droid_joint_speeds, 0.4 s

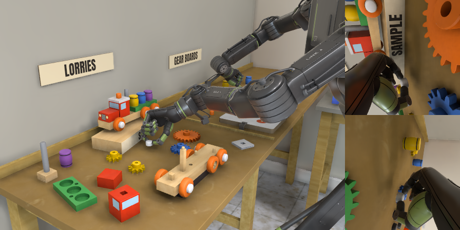R joints 43 71 -76 90 49 -111 92, 239 -555 830, -75 -5 -66, 8 -100 -2, 7, tips 18 30 107, 18 62 109, 6 44 69, -10 40 61, -21 40 55. L joints 54 16 -83 76 -3 -67 26, 613 97 823, 44 61 -66, -81 59 2, 8, tips 18 -30 107, 18 -62 109, 7 -43 68, -10 -41 61, -21 -40 55. Torso joints 456. Base. Camera 471 1007 1244, 7 -94 -34, -100 -7 1

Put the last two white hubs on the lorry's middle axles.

[0.07, 0.09, 0.12, 0.90, -0.15, 0.07, 0.14, 1.00, -0.003, 0.002, 0.000, 0.000, 0.000, 0.000, 0.000, 0.000, -0.008, 0.000, 0.002, -0.008, -0.001, 0.003, -0.006, 0.16, -0.04, 0.34, 0.12, 0.70, -0.46, -0.07, 0.96, 0.000, 0.000, 0.000, 0.000, 0.000, 0.000, 0.000, 0.000, 0.000, 0.000, 0.000, 0.000, 0.000, 0.000, 0.000, 0.000, 0.000, 0.000, 0.000]
